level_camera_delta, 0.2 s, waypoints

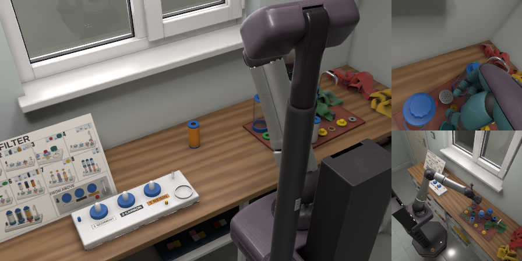R 278 846 1377, -22 97 10, 46 1 89, 13, tips 15 27 123, 16 66 125, 6 43 72, -10 41 64, -22 40 58. Base. Camera 1868, -2 61 79, 100 4 0

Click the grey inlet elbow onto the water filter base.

R568496515503511504505t500495501i500505501m500500502r500500502l500500502 B500500500
